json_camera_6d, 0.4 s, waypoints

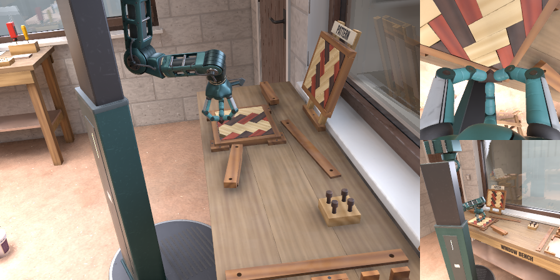R 41 -73 1365, 9 87 48, -8 49 -87, 16, tips 0 -16 136, 14 8 136, -14 8 137. Base. Camera 1479, -10 -87 -48
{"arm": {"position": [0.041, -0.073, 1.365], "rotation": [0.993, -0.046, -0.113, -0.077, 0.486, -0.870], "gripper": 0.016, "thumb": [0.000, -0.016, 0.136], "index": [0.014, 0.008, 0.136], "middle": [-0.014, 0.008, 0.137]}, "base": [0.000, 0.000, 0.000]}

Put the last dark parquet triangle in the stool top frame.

{"arm": {"position": [0.041, -0.048, 1.356], "rotation": [0.921, 0.105, -0.376, -0.378, 0.478, -0.793], "gripper": 0.001, "thumb": [0.000, -0.014, 0.135], "index": [0.013, 0.008, 0.136], "middle": [-0.012, 0.006, 0.135]}, "base": [0.000, 0.000, 0.000]}
